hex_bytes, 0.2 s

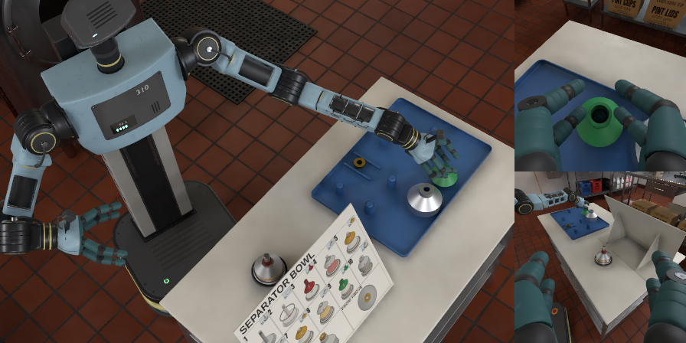R -439 1283 711, 91 37 20, 23 -3 -97, 112, tips 19 -66 131, 19 66 131, -19 66 131, -19 -66 131. L 401 1551 1033, 77 60 -21, -27 0 -96, 32, tips 19 24 131, 19 -25 131, -19 -25 131, -19 25 131. Base. Camera 1627, -8 83 56, 100 9 0

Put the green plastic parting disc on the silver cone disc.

8008008008008008000008008008008008008008008008008008008007D3803816800800800E6680077F7CC8008C77B48008C77B48007397B4800800800
